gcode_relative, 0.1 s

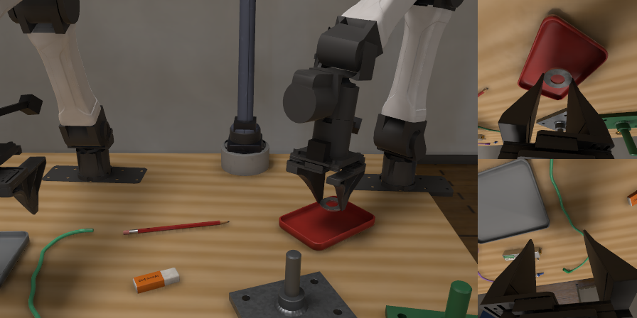R 397 -295 122, 6 2 -100, -4 100 2, 75. L 218 156 46, 16 -10 -98, 53 85 0, 39. Camera 952 54 455, -91 -6 -42, -7 100 0

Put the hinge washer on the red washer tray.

T2 G91 G1 X1.0 Y-0.8 Z0.0 A-0.2 B-0.2 C0.1 S28.8
